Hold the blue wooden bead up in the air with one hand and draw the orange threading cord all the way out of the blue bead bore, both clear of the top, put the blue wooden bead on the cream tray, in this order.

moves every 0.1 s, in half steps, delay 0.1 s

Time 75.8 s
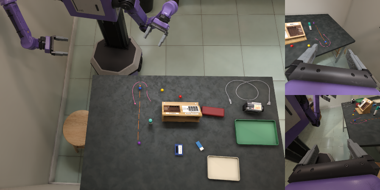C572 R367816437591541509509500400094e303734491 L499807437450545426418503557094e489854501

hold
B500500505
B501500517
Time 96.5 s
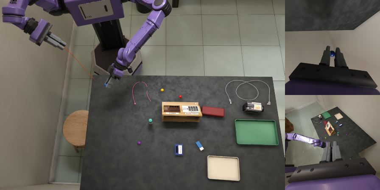C572 R406718379574561470462500407008e346729464 L432817370445553436537446424018e514769469

hold
hold
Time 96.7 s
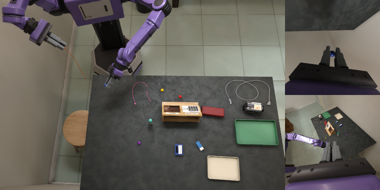C572 R406718379574561470462500407008e346729464 L432817370445553436537446424018e514769469

hold
hold
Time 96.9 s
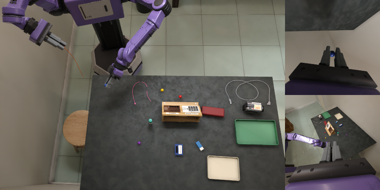C572 R406718379574561470462500407008e346729464 L432817370445553436537446424018e514769469

hold
hold
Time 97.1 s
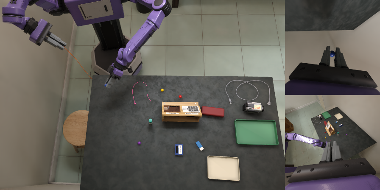C572 R406718379574561470462500407008e346729464 L432817370445553436537446424018e514769469

hold
hold
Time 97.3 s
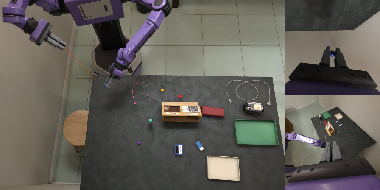C572 R406718379574561470462500407008e346729464 L432817370445553436537446424018e514769469

hold
hold
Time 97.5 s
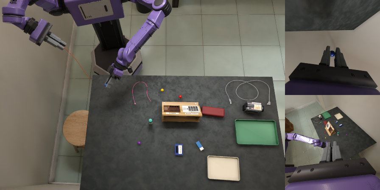C572 R406718379574561470462500407008e346729464 L432817370445553436537446424018e514769469

B500500502
B502500509
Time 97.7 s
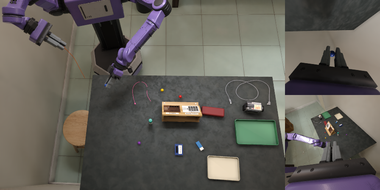C572 R406718379574561470462500407008e346729464 L432817370445553436537446424018e514769469

B504500520
R504500499 L503500500 B505500532
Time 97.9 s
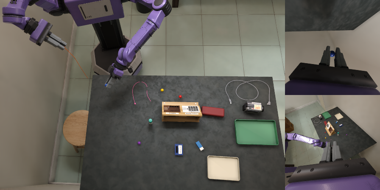C572 R407718379574561471463500407008e347729463 L433817370446553435538446424018e514769470

B507500542
R507500502 L506500500 B509500551
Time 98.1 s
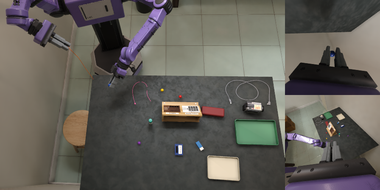C572 R413718378575561474467500406008e350729460 L440817370448553433541446426018e517769473

L504500501 B510501559
R503500500 B511501567
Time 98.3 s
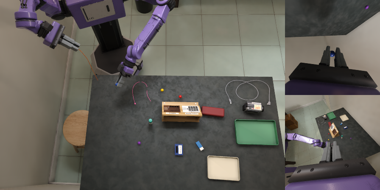C572 R425718377577561479474500403008e355729454 L452817371453553429546446429018e521769480

B512501572
L503498503500498500500 B513501577
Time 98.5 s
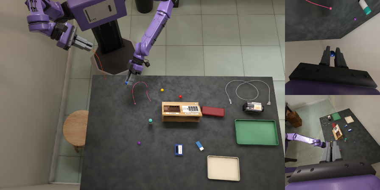C572 R439718377578561487483500401008e363729447 L467817374460553425552446434018e526769489

B514501581
R501498501 L501498501 B515501583
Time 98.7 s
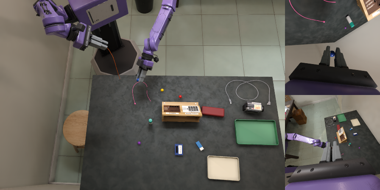C572 R456718379579561495494500400008e372729441 L484817380469553421560446440018e530769500

B514501583
R501500501 B514501583
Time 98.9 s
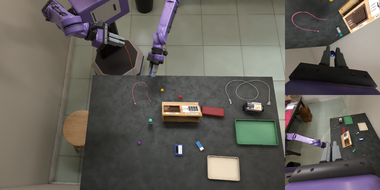C572 R475718384579561505506500400008e384729434 L502817387479553418567446448018e533769512

B514501581
B514501578
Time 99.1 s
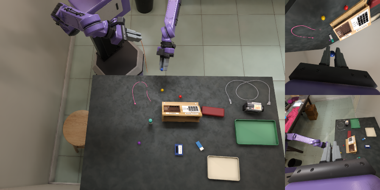C572 R492718390578561514518500402008e396729429 L519817397489553416572446456018e534769525

L500500500 B512501573
B511501567
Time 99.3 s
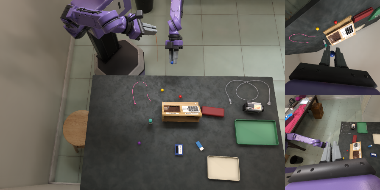C572 R508718398576561523529500404008e408729426 L534817408499553415577446465018e534769537

B510501558
B509501550
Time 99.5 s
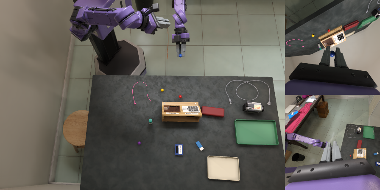C572 R521718407573561531539500408008e418729425 L546817419507553416580447473018e533769547

R497498497 L497500497 B507501540
B505500531
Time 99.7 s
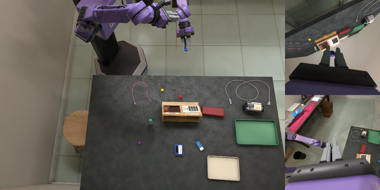C572 R530718414571561536546500411008e427729424 L554817429513553416582446479018e531769555

R494498497 B504500520
B502500510
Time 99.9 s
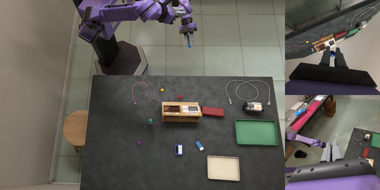C572 R536718419569561540550500413008e432729424 L559817435517553417583447483018e530769560

R494500497 L497498497 B505500502
R497500497 B515500499
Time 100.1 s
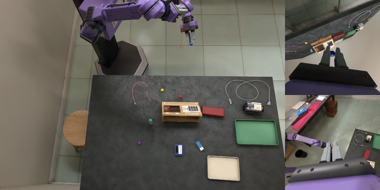C572 R538718421568561541552500414008e434729424 L561817437519553417583446485018e530769561

B529500499
L507506496501502501500 B542500499
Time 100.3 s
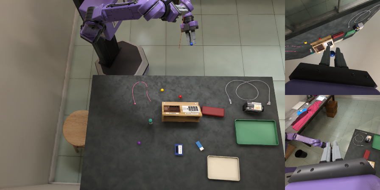C572 R538717420569560541552499414008e435729423 L562816436519553417583446485018e532768560

B552500499
B560500499
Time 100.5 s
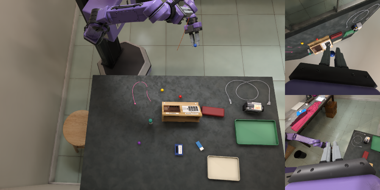C572 R545717416569560541551499414008e443729419 L569816432519553417583446485018e539768557

B564500499
B566500500
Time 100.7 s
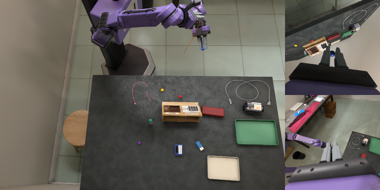C572 R558718411568561541551500414008e454729414 L581817426518554418583447484018e550769551

B564500500
B560500500
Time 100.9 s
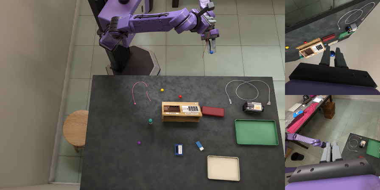C572 R570718404568561541551500414008e466729408 L593817420518554418583447484018e563769545

B552500500
B542500500
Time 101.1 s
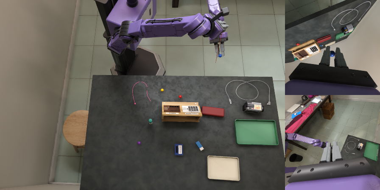C572 R582718398568561541551500414008e478729402 L605817414518554418583447484018e574769539

B530500500
B517500500
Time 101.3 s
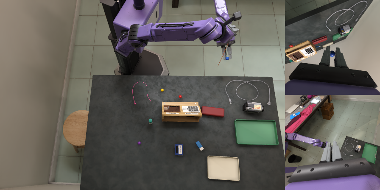C572 R591718394568561541551500414008e486729398 L614817410518554418583447484018e583769535

L494496503 B506500498
B501500494
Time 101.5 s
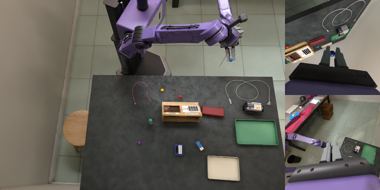C572 R595718392568561541551500414008e490729396 L617817408518554418583447484018e587769533

B501500486
B503500478
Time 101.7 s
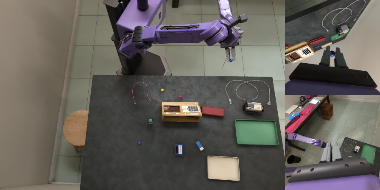C572 R593718392568561540551500414008e490729396 L616817407518553417583447483018e587769532

R503504494 L501502496 B505500470
R502502493 B507500463
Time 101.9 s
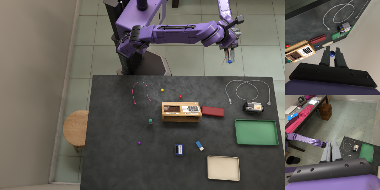C572 R591717389570561538548499412008e487729395 L614817403515553417582447481018e589769529

B508500456
R496498499 L497498497 B508500449
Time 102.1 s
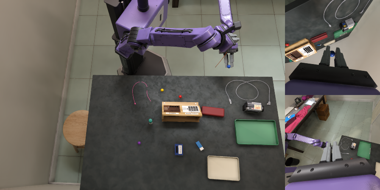C572 R588718382571561535544500410008e484729394 L612817395511554416581447476018e593769522

B509500443
L497500497 B511500437
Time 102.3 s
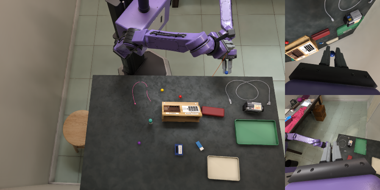C572 R581718373574561529537500407008e480729393 L607817385505553416579447471018e597769513

B512499432
R500502497 B512499427
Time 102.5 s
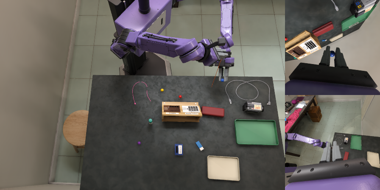C572 R573718363576561523529500404008e473729392 L599817373497553416576447464018e601769501

Le503508503 B513499424
B514499421
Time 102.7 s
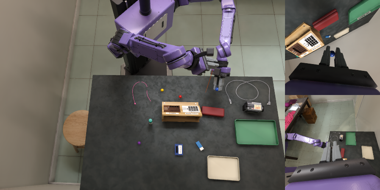C572 R563718352578561515519500402008e466729391 L590817359488554416572447456018e604769486

R497498500 B514499417
B514499414
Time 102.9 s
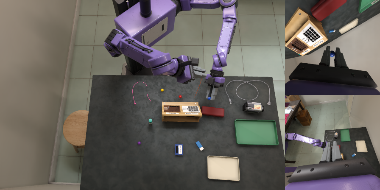C572 R549718342579561506507500400008e459729391 L577817345479553418567447448018e607770470

B515499413
L497498500 B515499412
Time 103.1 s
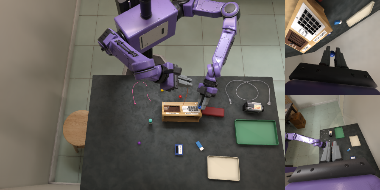C572 R534718332579561496495500400008e450730393 L562817332469554421560447440018e607770453

B515499412
B515499412
